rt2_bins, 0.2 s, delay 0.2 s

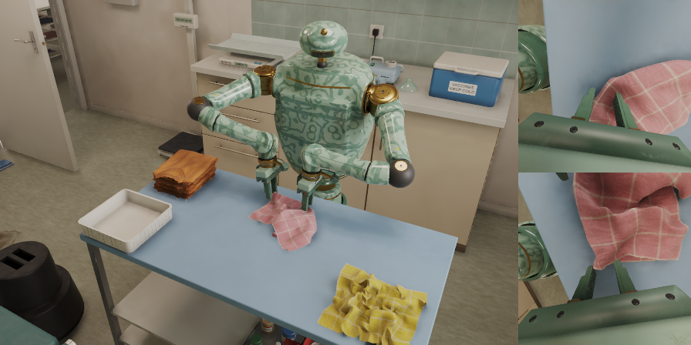R 355 -65 29, 3 14 -99, 100 -3 3, 34. L 358 85 29, 3 -6 -100, 100 -2 3, 34. Base. Camera 1613 611 1001, -74 -43 -52, -49 87 -2

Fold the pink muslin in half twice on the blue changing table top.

0 128 128 129 128 128 128 176 128 128 129 128 128 128 177 128 128 128
